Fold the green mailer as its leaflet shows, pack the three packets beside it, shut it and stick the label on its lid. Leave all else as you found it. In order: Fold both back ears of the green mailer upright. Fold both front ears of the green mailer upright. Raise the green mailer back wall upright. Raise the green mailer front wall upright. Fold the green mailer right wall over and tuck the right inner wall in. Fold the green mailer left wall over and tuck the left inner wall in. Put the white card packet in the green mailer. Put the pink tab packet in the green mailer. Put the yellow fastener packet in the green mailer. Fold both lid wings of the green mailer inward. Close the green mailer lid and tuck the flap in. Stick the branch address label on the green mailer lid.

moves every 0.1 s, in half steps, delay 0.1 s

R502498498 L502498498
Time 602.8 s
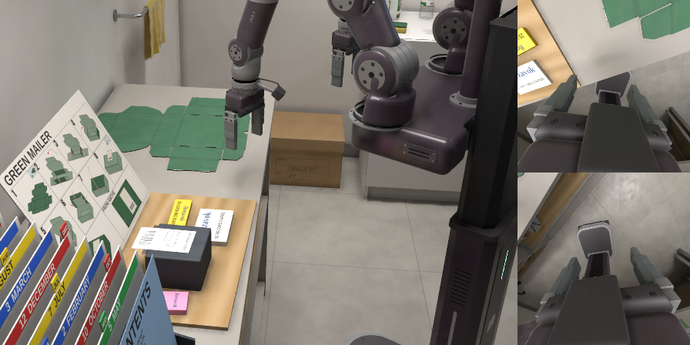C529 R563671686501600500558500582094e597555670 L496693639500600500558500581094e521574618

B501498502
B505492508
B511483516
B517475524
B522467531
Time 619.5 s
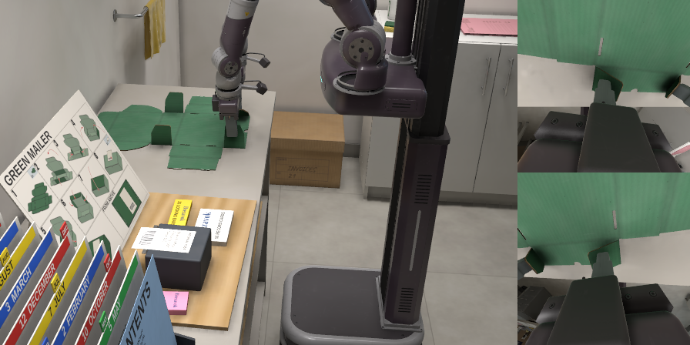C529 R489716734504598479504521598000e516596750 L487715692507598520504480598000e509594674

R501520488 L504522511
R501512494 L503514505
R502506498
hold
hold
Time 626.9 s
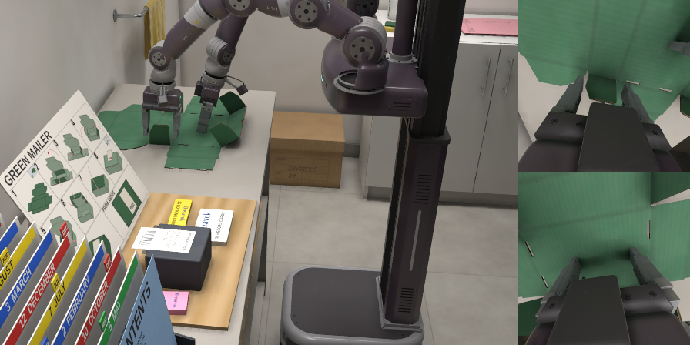C529 R465722722479598501505500600093e511606733 L437715689493600502600507495071e493613677

hold
hold
L508500500502502502500
L518498502501504504500
L522486501500502500500
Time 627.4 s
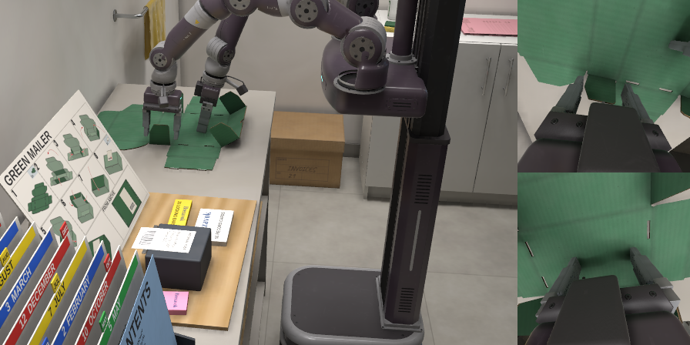C529 R465722722479598501505500600093e511606733 L438715689492600502600508494071e493613676

L527476500499500496500
L535472498500500490500
L541472499499502485500
L549474499498502481500
L555480500499500477506
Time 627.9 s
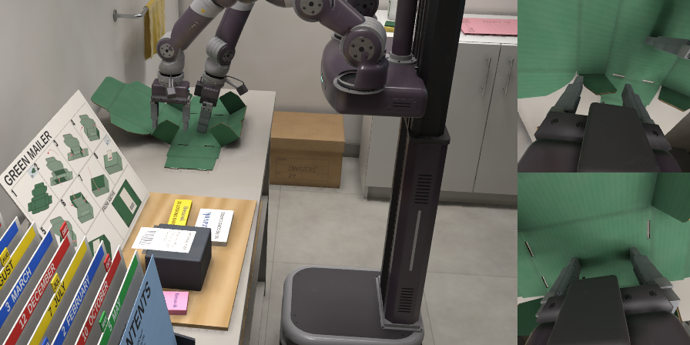C529 R465722722479598501505500600093e511606733 L445708689497600502600503493073e497605676

L557488501497500475500
L555494502498500473514
L559498501500500473500
L562502498499500477500
L556504496498502481500
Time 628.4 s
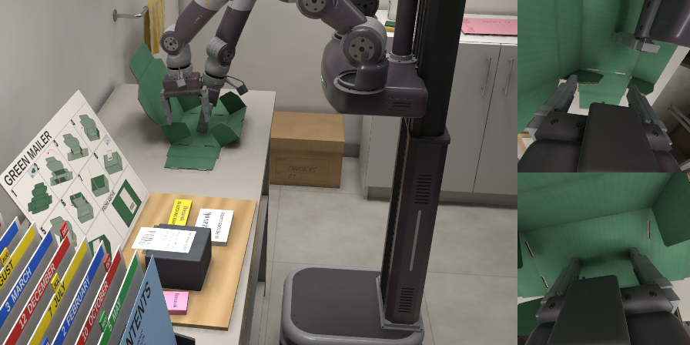C529 R465722722479598501505500600093e511606733 L459704689515599501599485494094e499601677

L546504496499502485500
L539508499
L533514499
L521516499499500496500
R503520503 L513520499499500494500
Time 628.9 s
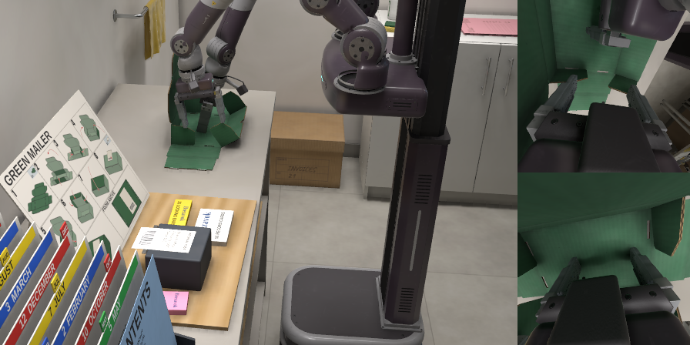C529 R465722722479598501505500600093e511606733 L468705689520598500598480493094e501598677

R503494503 L509520498
R509466504503500497460
R538436506500500490460
R574426508500500484460
R602448504499502477460
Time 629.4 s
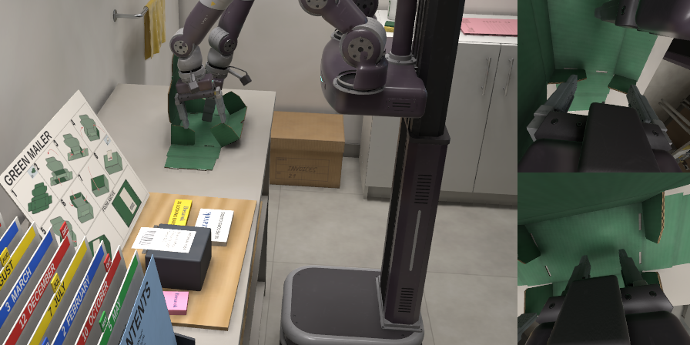C529 R471714723484599502505499600052e513599734 L468705689522598500597478493094e501598677

R613474497497502475460
R618490494497502475485
R617500491497502477500
R590536494498502481500
R550566495499500487500
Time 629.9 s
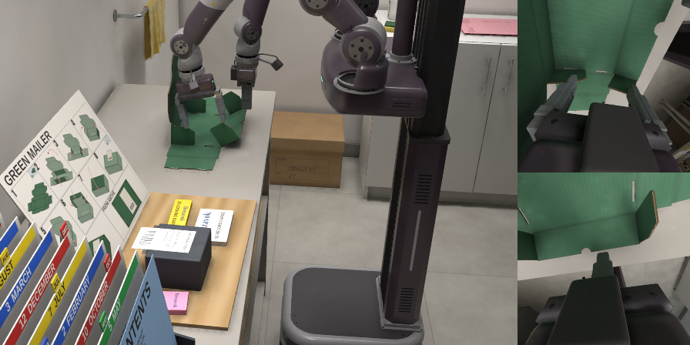C529 R499709722502600500506500600000e523588734 L468705689522598500597478493094e501598677

R498544500
R458498503498500498500
R444470504
R442464503
R442472501 L504522501502500500500
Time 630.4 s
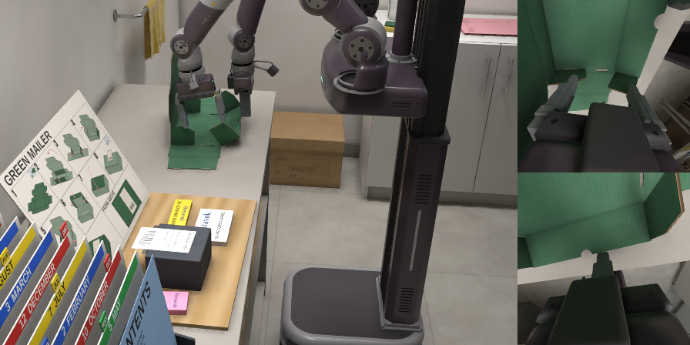C529 R494713722507600499506500600000e518593734 L468705689521598500598479493094e501598677

R456486502 L496524501501500506489
R473494502 L489528502501500515500
L487534503501498521481
L491540502503498523500
L499542504504498519494
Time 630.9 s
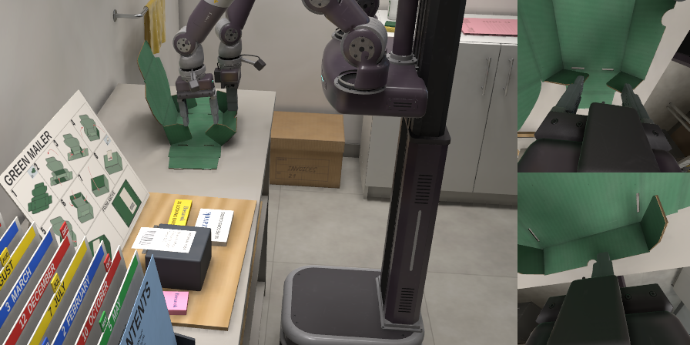C529 R487710723507600499506500600000e516593736 L465705688512599500599488493071e502596677

L500500502500500500500
L500500500500500498506
hold
hold
hold
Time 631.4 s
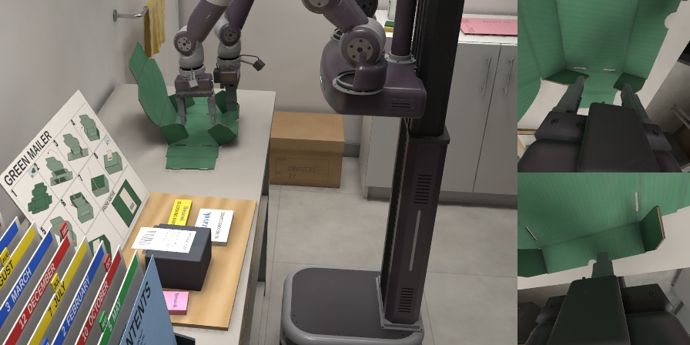C529 R486711723507600499506500600000e516593736 L464704689509600500599491492070e503595677

R464500506502498511540 L502502500500500500495
R426504512501494521540
R413514511503492525540
R416526508502492527540
R421540503502492527540
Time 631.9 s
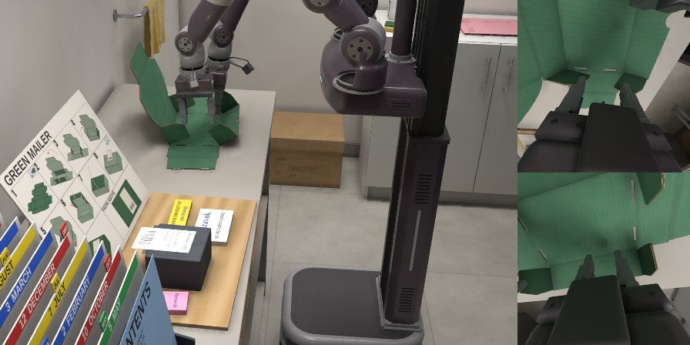C529 R472713725494600501502500600054e514596736 L464705689509600500599491492065e503595677

R432548501503494525527
R457544501502496517500
R485534501 L498498500500498500517
R500526500 L484478498501496504500
R502524500 L466462498502494511500
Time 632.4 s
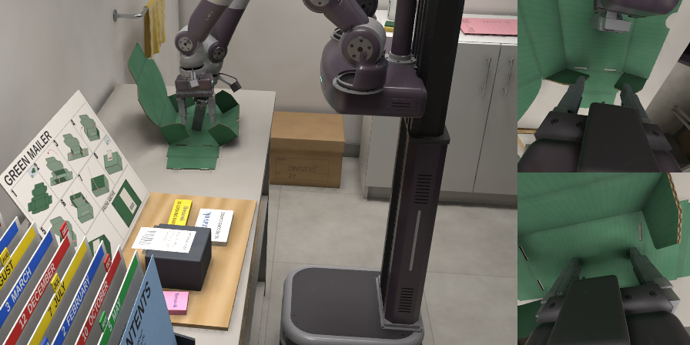C529 R460722725479598501498499600093e508607736 L464703689508600500599492493081e503595677

R502526500 L443472497502492511500
L431486497502492511500
L427494498502492511500
L431494497500492510500
L455494498
